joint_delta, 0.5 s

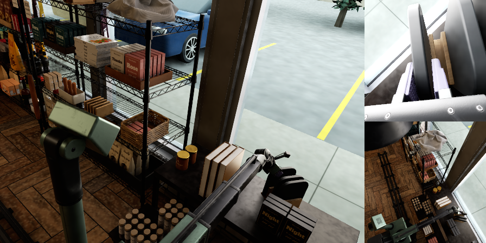R joints 0 216 216 -31 -55 -133, 985 -85 76, 56 -43 -70, -61 -79 0, 23. Torso joints 609. Base. Camera -268 -270 1007, 71 48 -51, 61 -79 10

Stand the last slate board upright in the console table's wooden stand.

R500500500495503503500 T558 B500500500
